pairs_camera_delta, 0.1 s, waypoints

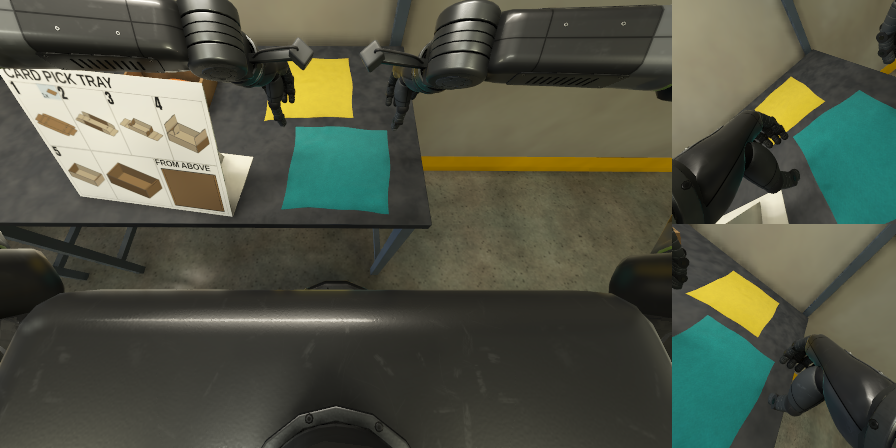R 121 -235 507, -6 36 93, -1 -93 36, 49, tips 15 15 124, 21 79 126, 4 79 126, -13 79 122, -27 81 109. L -107 -244 512, 7 38 92, -13 92 -36, 50, tips 15 -14 124, 21 -79 125, 4 -79 125, -13 -80 122, -28 -82 110. Base. Head 0 66. Camera 573, 0 -39 -92

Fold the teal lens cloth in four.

R: position x=+2 y=+29 z=+66 rotation rx=+1.7 ry=-1.8 rz=-0.7 grip=+1 thumb thumb_x=+0 thumb_y=+0 thumb_z=+0 index index_x=+0 index_y=+0 index_z=+0 middle middle_x=+0 middle_y=+0 middle_z=+0 ring ring_x=+0 ring_y=+0 ring_z=+0 little little_x=+0 little_y=+0 little_z=+0 | L: position x=+5 y=+28 z=+66 rotation rx=+1.6 ry=+1.7 rz=+0.4 grip=+1 thumb thumb_x=+0 thumb_y=+0 thumb_z=+0 index index_x=+0 index_y=+1 index_z=+0 ring ring_x=+0 ring_y=+0 ring_z=+0 little little_x=+0 little_y=+0 little_z=+0 | base forward=+0 left=+0 turn_left=+0.0 | head pan=+0.3 tilt=-0.5
